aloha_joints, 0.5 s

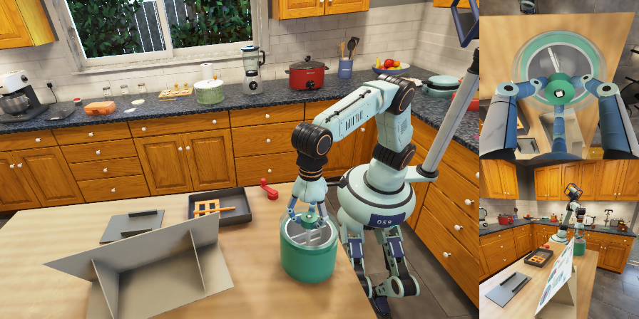R joints 51 23 71 9 80 -26, 355 -409 181, 0 0 -100, 90 -44 0, 40, tips 0 -28 145, 25 14 146, -23 13 145. Torso joints 166. Base. Camera 953 -533 742, -86 -8 -51, -4 100 -9
[0.892, 0.395, 1.231, 0.159, 1.396, -0.454, 0.28, 0.000, -0.028, 0.145, 0.025, 0.014, 0.146, -0.023, 0.013, 0.145, 0.166, 0.000, 0.000, 0.000]

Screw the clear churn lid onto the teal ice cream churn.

[0.888, 0.395, 1.267, 0.160, 1.359, -0.457, 0.17, 0.000, 0.000, 0.131, -0.010, -0.009, 0.120, 0.009, -0.006, 0.123, 0.166, 0.000, 0.000, 0.000]
